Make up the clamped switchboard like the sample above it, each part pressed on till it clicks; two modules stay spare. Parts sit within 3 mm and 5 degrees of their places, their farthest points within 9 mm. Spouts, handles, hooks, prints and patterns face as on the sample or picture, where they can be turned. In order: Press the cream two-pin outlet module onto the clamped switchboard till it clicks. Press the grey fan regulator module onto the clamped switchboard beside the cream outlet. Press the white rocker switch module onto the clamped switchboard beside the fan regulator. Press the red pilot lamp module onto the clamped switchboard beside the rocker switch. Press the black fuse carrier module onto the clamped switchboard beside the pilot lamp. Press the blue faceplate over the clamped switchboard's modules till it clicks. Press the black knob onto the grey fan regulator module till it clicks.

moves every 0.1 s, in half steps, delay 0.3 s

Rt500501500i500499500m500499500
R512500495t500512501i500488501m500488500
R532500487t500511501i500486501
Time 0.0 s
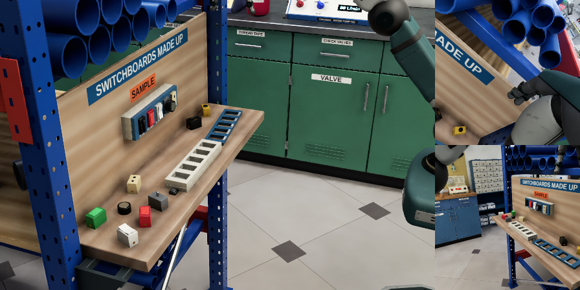C527 R506584622500600501410500543096t515488623i521606624m504606625e601580579

R551512480t500514501i500487501m500488500
R562538476500502500500t500513500i500488500m500488500
R552566481t500512500i500489500m500488500
R529584490t500505500i500491500m500489500
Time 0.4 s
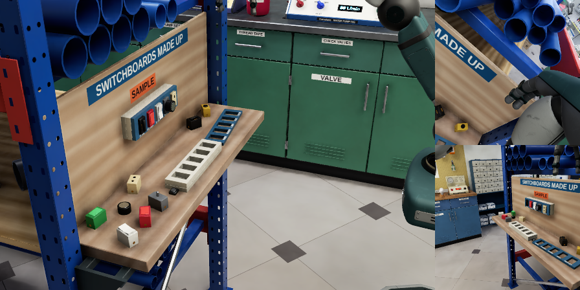C527 R510585620500600501410500544081t515499624i521593625m504596625e606576577

R507594498t500510500i500496500m500497500
R500594500t500504500i500498500m500496500
R500582500
R500564500t501508499i500492499m500494499
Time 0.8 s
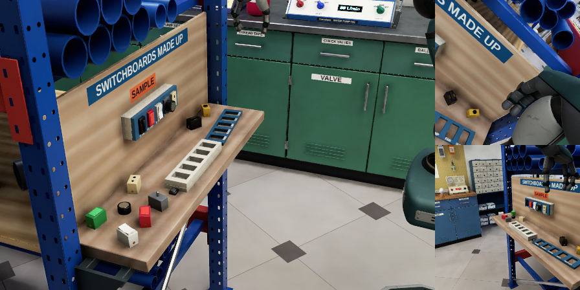C527 R519599617500600501410500544056t515510624i521580626m504582625e623567569

R500540500t500499500i500499500m500499500
R500516500t500498500i500501500
Ri500504500
hold
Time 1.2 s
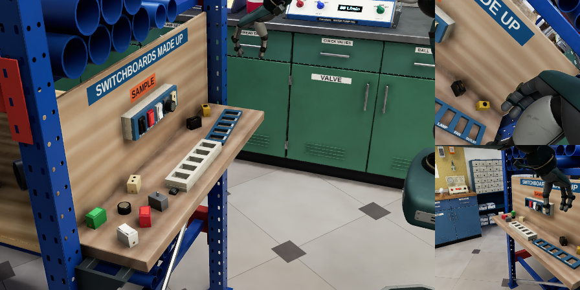C527 R519615617501600500410500544044t516518624i521576625m504578625e625566568

hold
Rt500499500i500502500m500499499
Rt500493501i499509501m500487493
Rt500484501i497516501m501471477
Rt500478499i495522498m502468459
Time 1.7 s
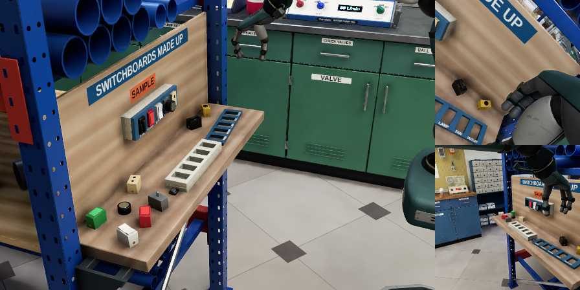C527 R519616617500600500410500544050t515514624i521579625m504579625e625566567

Rt500481498i495515498m501480462
Ri498510498
Ri499504499m501498492
Rm500499494
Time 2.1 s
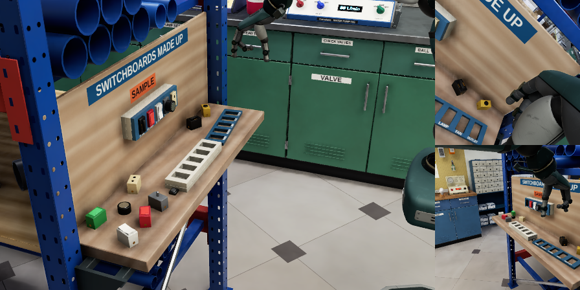C527 R519616617500600500410500544062t515496625i517599625m505546593e625566567

hold
B501500503
B503500511
B506500523
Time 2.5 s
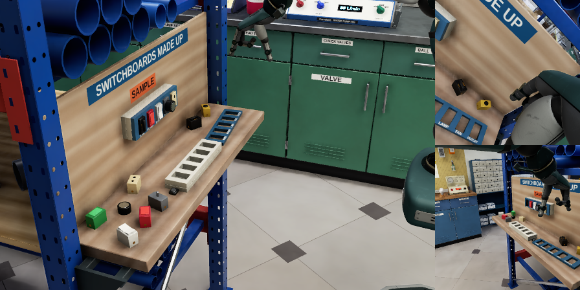C527 R519616617500600500410500544071t515488623i516606624m506543576e625566567

B510500535
R498502499 B513501546
R498502499 B515501555
B517501563
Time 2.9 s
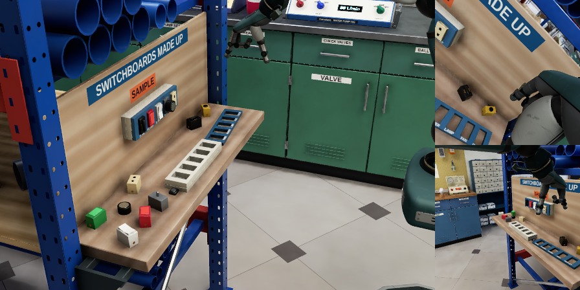C527 R514616611500600500408500540071t515488623i516606624m506543574e624566567

R501498498 B519501569
B520501575
B521502578
B522502580
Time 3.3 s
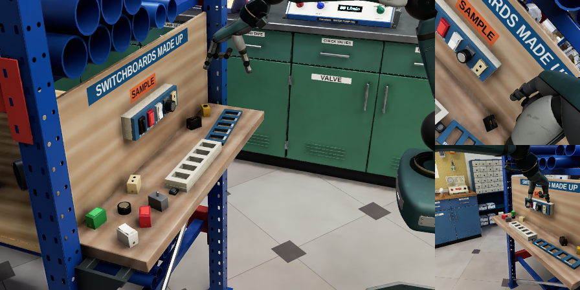C527 R500616588500600500403500524071t515488623i516606624m506543574e616566563

B522502578
B521502575
B520502572
B518501567
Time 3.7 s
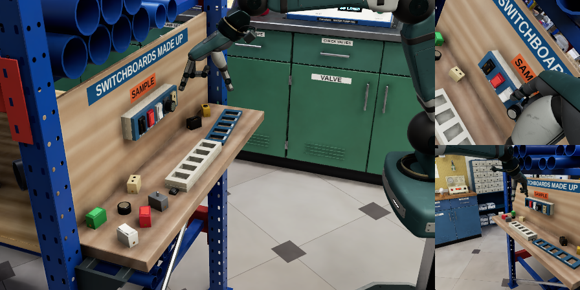C527 R487616552500600500400500501071t515488623i516606624m506543574e605566555

B516501561
B514501553
B512501544
R500500500 B509501532
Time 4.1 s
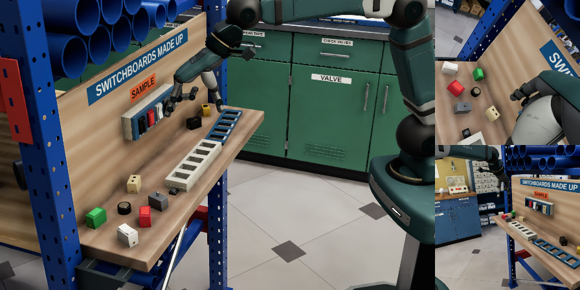C527 R482616518500600501402500480071t515488623i516606624m506543574e597566546

B506501521
R500500503 B503501510
hold
hold
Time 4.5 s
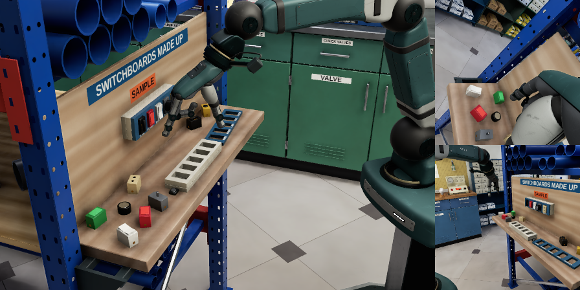C527 R483616499500600501405500468071t515488623i516606624m506543574e594566539

hold
hold
R486500514501500508500t500502501i500498501
R471500528501500517500
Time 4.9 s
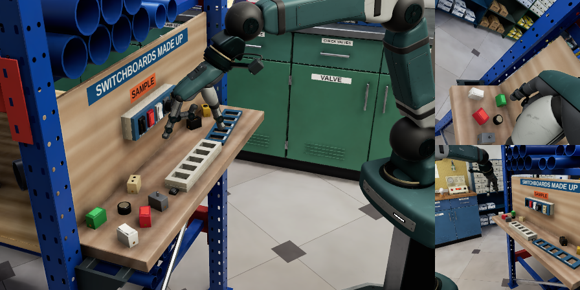C527 R483616498500600501405500467071t515488623i516606624m506543574e593566539

R454500542504498524500
R441500552504498529500
R436502558506500534500
R437502559506500536500
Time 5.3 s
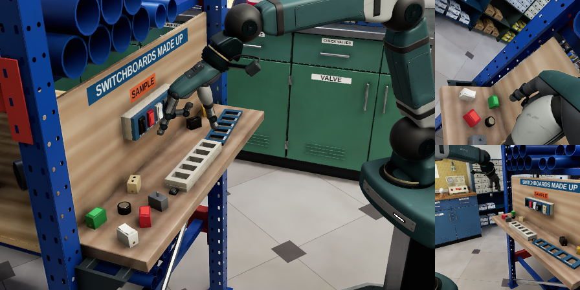C527 R479616501492600501406493467069t515489623i516604624m506543574e594566539

R438508558509500536500
R438518555510500535500
R449544546508502528500
R463572534507502519500
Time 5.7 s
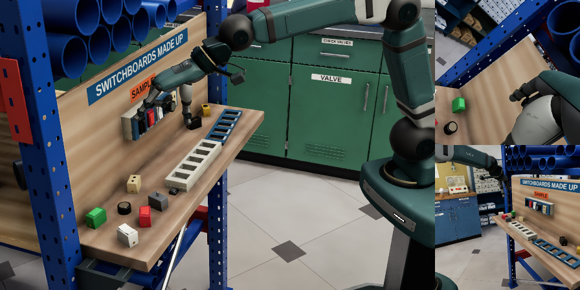C527 R464617513468595505410472466068t515490624i516604624m506543574e592566541

R480586520504500511500
R494590508502500504500
R500588503
R502584501
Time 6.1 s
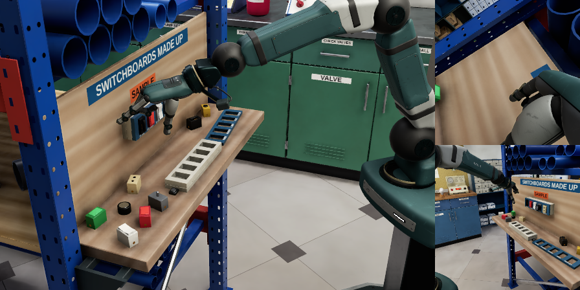C527 R454628522452587511416459464068t515490624i516604624m506543574e587568542

R500570500
R500552500
R500528500
hold
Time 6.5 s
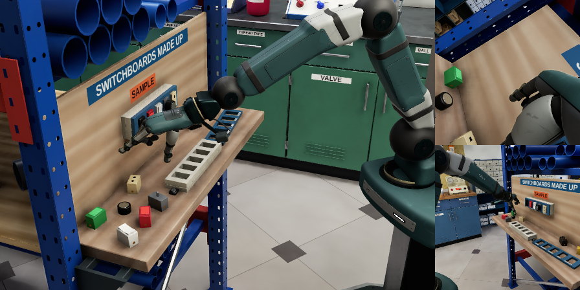C527 R454646522451587511417458464068t515490624i516604624m506543574e581570541

hold
hold
hold
Rt500506501i499492501
hold
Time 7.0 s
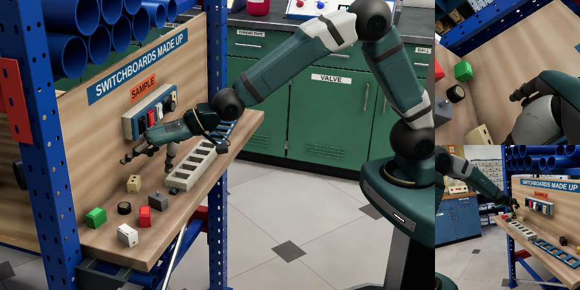C527 R454651522451587511417458464068t515490624i516604624m506543574e578572541

Ri500493500
Ri500495500
Ri500495500
Ri500494500
Rt500500499i500495500
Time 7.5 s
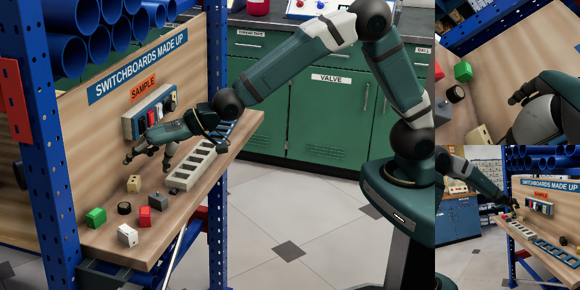C527 R454651522451587511417458464059t515495625i515596625m506543574e578572541

Rt500502499i500495500
Rt500503499i500495500
Rt500504500i500495500
Rt500506500i500495500
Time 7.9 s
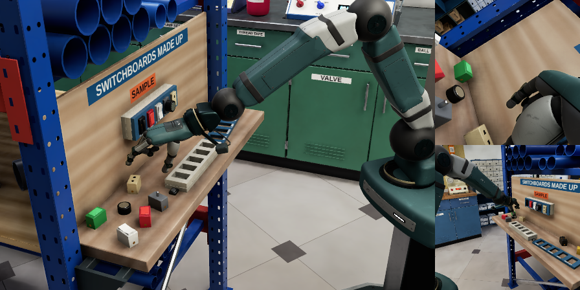C527 R454651522451587511417458464054t515497625i515589625m506543574e578572541

Rt500506500i500495500
Rt500505500i500495500
Rt500505500i500495500
Rt500505500i500495500
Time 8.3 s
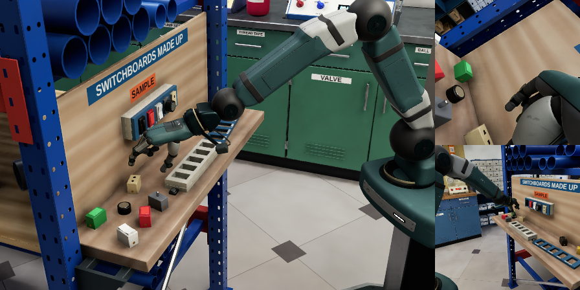C527 R454651522451587511417458464045t515502624i515582625m506543574e578572541

Rt500505500i500495500
Rt500505500i500495500
Rt500505500i500495500
Rt500505500i500495500
Rt500505500i500495500
Rt500505500i500495500
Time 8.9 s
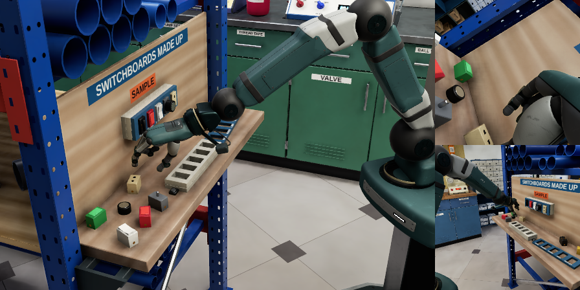C527 R454651522451587511417458464030t515512624i515573625m506543574e578572541

Rt500505500i500495500
Rt500505500i500495500
Rt500505500i500495500
Rt500505500i500495500
Rt500505500i500494500
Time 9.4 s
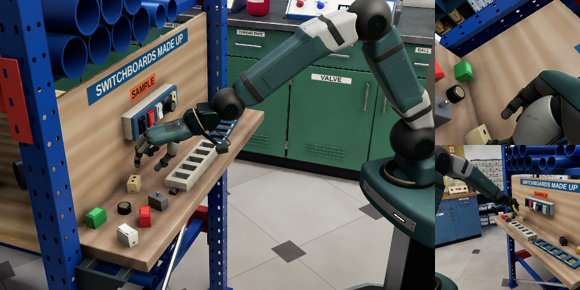C527 R454651522451587511417458464021t515519624i516566626m506543574e578572541

Rt499505500i500494500
Rt500505500i501494500
Rt500505500i501494500
Rt500505500i501494500
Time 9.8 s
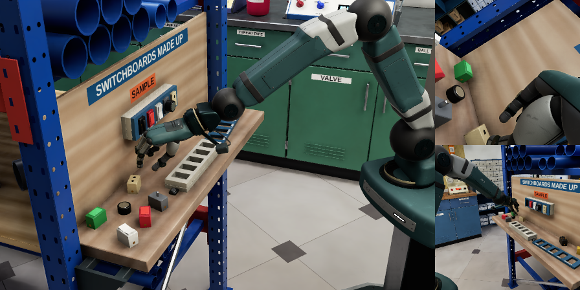C527 R454651522451587511417458464012t515524624i516560626m506543574e578572541

Rt500505500i500495499
Rt500505500
Rt500505500
Rt500505500
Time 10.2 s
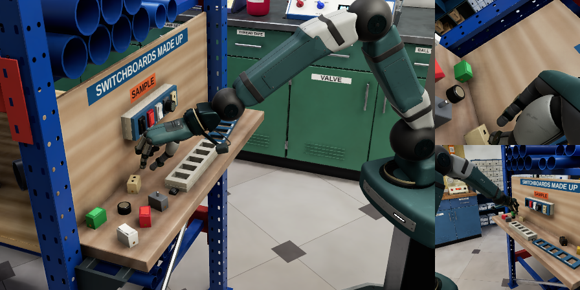C527 R454651522451587511417458464003t515530624i517553626m506543574e578572541

Rt500505500
Rt500505500
Rt500505500
hold
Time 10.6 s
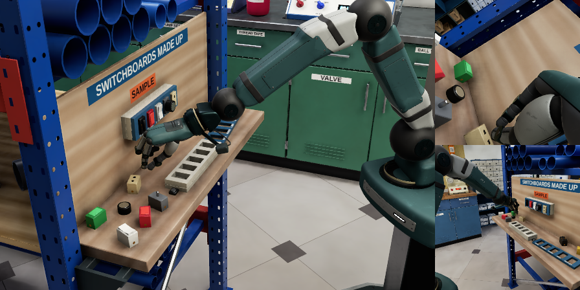C527 R454651522451587511417458464000t515536625i517551625m506543574e578572541

Rt501509497i502492497m500501499
Rt500505498i501495499m501500497
hold
Rm500500497
Rm500500497
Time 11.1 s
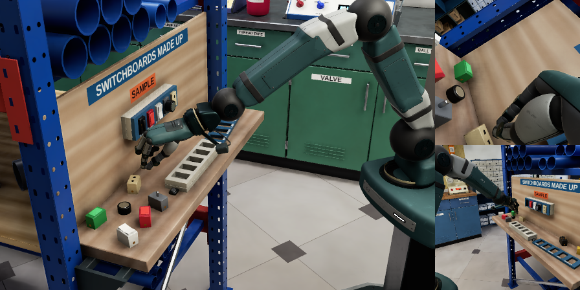C527 R454651522451587511417458464000t515540625i517551625m506543574e578572541

hold
Rm500500498
hold
hold
hold
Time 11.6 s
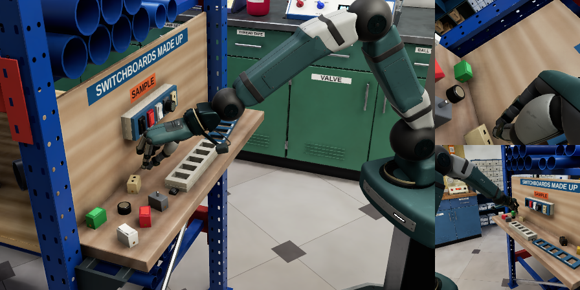C527 R454651522451587511417458464000t515539625i517551625m506543569e578572541

Rt500504499
Ri500497499
Rt500504498
hold
Ri501498499
R499500502
R489500504
R475502511500502500500
R460504516500504500500t500505499i500501500m500500501
R451508519500504500500
R463516513
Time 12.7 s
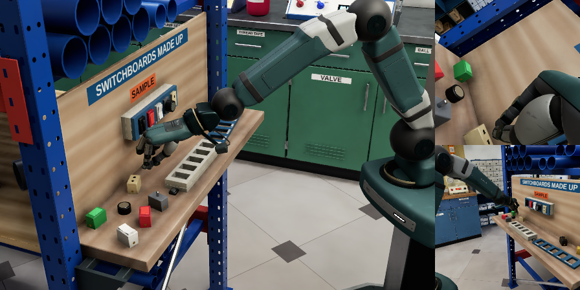C527 R453651523451587511417458464000t515538624i518549625m506543568e577572541

R484522507t500504498i500502500m500500501
R497516503m500500501
Rm500500501
Rt500505499i500501500
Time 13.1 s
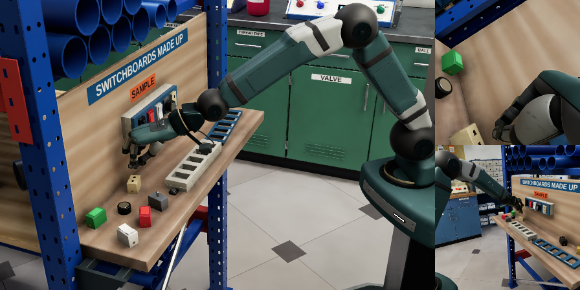C527 R444653526452587513416458466000t515538625i518549625m506543569e570576541

Rt500505499m500500499
R500500500499500502500
R499502502495502509500
R496504505493504518500
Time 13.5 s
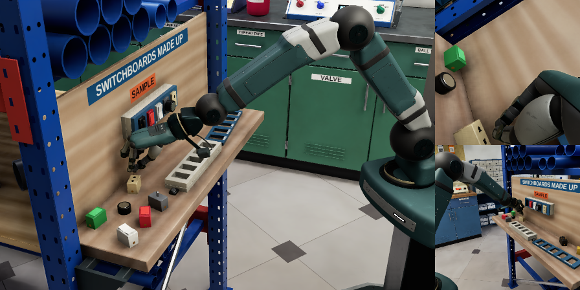C527 R444655526452587513416458466000t515537624i518549625m506543570e569577541

R494506508492504522500
R493508505493504520500t500504498i500502500
R496512502494502513500
R499516502
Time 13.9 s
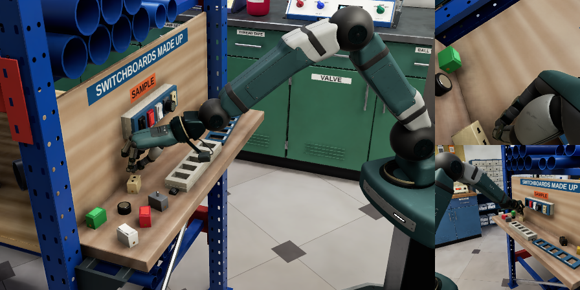C527 R443655527445583511419450469000t515538624i518549625m506543569e569577541

R499516502
R500512500
R503506497m500500499
R504504495
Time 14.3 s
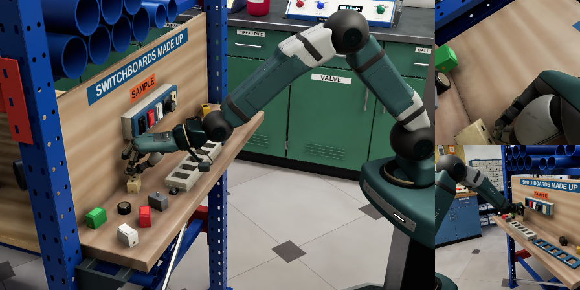C527 R442658527438578509423443472000t515537624i518549625m506543569e566579541

R506502492501498498500t502514495i502490495
R510502488t504526488i505478487m500501499
R513502485500496500500t504529485i505476484m500500497
R511500483t504520490i503484490m500500497
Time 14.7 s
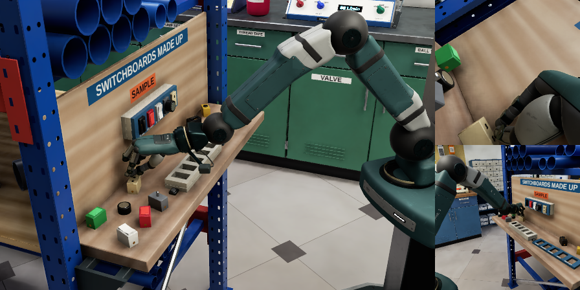C527 R443659527438578509423442472000t513539623i518549625m506543568e566579541

R511500483t505510495i504493496m500500497
R512500486500498500500t505496501i501507503m500500497
R509500489500498500500t504490504i500513506m500500497
R506498492t503486505i499515506m500500510
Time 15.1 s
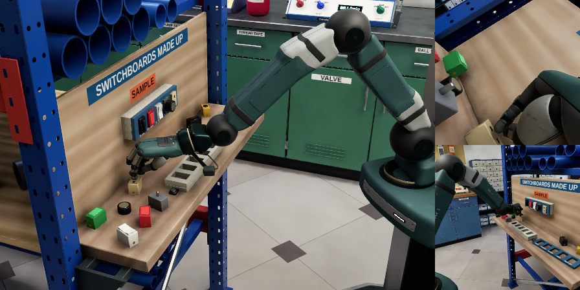C527 R445659523438578508424443470000t509550618i519539619m506544565e567578540

R504490495t503487504i499513505
R501482498t503488503
R500486500t501495501i499502501
Rt501497501i499499500
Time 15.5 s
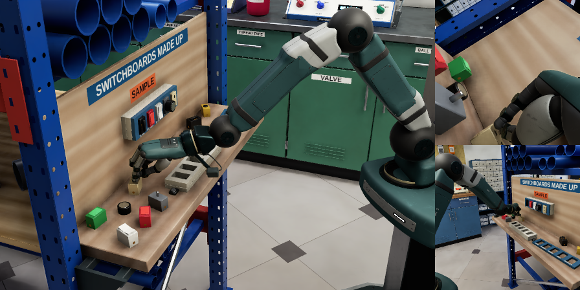C527 R447659521438578507424443469000t510541621i520551625m506543568e568578540

Rt501495501
Rt502509497i501486494m500500499
Rt504522491i504474487m500500497
Rt505531486i506469481
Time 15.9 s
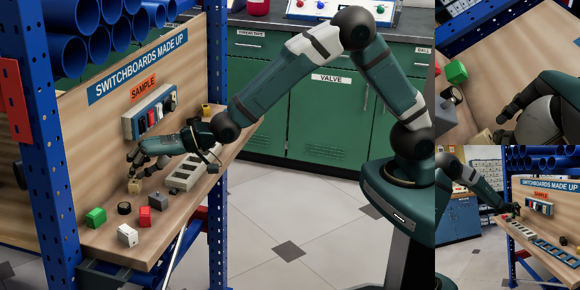C527 R447657521438578507424443469002t513533623i518556627m506544574e569577540

Rt504523490i505479487m500500497
Rt504514494i504487493m500500497
Rt505505498i503495498m500500497
Rt504498500i502503501m500500497
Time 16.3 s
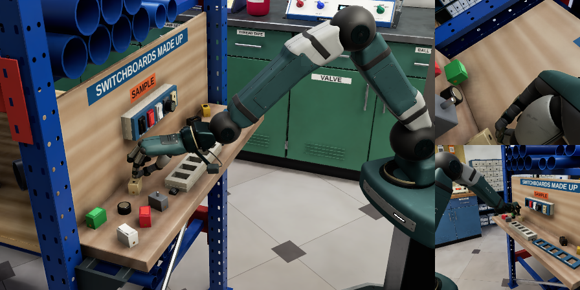C527 R447657521438578507424443469000t511539621i518545622m506544571e569577540

R496494505504500493500t502493502i500507503m500500497
R490488512507500485500t501494501i498506502m500500497
R486488517508500481500t501499500i499501500
R486494520508500478500t502515495i501484492m500500501
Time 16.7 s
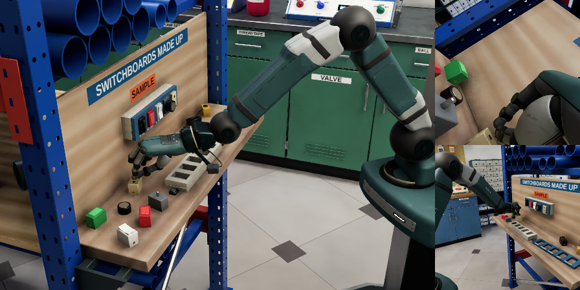C527 R447657521439579507424443469000t513537621i521547624m506544568e569577540

R491498514506500484500t504527489i505473485m500500501
Rt503525489i505476486m500501498
Rt504516494i505485492m500500497
Rt504507497i503493496m500500497
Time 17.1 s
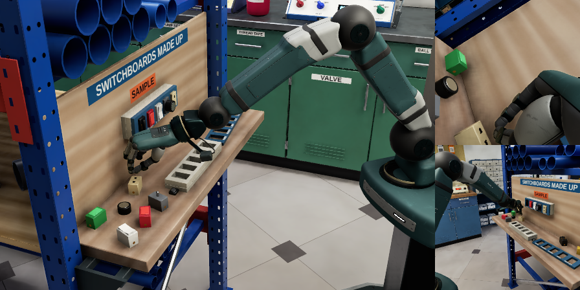C527 R445655525451586512416457466000t514538621i518547623m506544566e569577541

Rt503499500i502501500m500500497
Rt502493502i500507503
R493510502500500500500m500501500
R486522504t501498501i499502501m500500503
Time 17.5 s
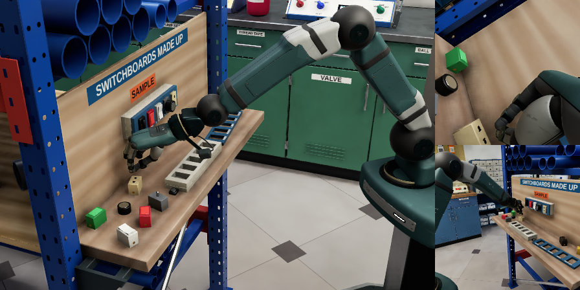C527 R445655525452587512416458466000t513539621i521546623m506544563e569577541

R486522504t502514495i501484492m500499505
R495514503t504527488i505473484m500499503
R501506498t504526487i506475484m500501500
R503502497t503519491i505482489m500500497
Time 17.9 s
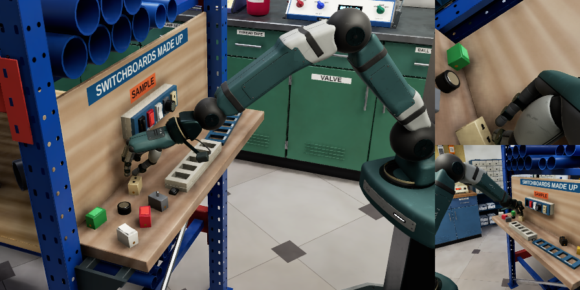C527 R443658526452587513416458466000t514534622i519551625m506545564e567578541

R504500495t503511495i503489494m500500497
R506500492t503502499i503497499m500500497
R509500489500498500500t502494501i501505502m500501497
R509500489t501493502i501507503m500501499
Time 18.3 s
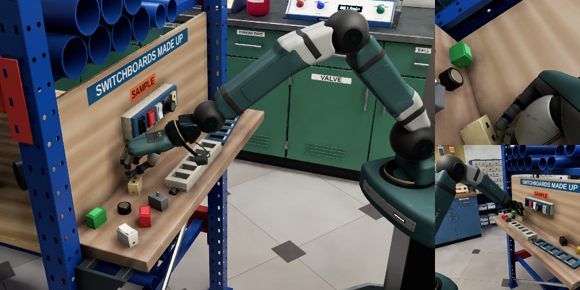C527 R443659525452587513416458466000t512539620i518546622m506544564e566579541

R509500489500498500500m500500502
R508502491t502505499i501493497m500499505
R506502492t504518493i504478489
R504502495t505527488i505471482m500500501
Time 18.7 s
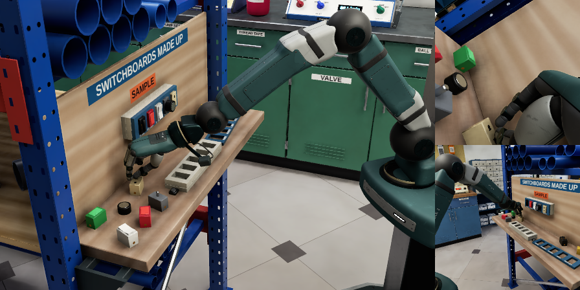C527 R444659524451587512416458465000t513535621i519552625m506545561e567578540

R503492497500500500500t504519492i504481489m500500497
R501482498t504511496i503490494
R500484500t504502499i502498499m500500497
Rt503494502i501506503m500501497
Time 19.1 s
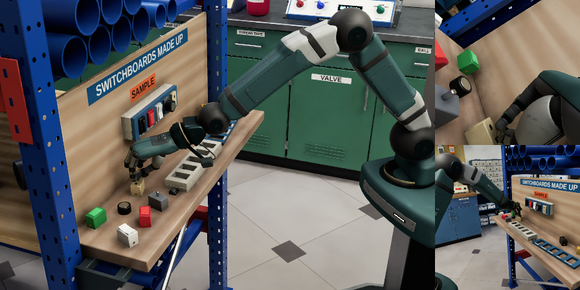C527 R446659522451587511416458465000t511540620i518545622m506544565e568578540

Rt503492502i501507503m500501499
R500500500m500500503
Rt502506498i501493497m500499505
Rt503521493i504478489
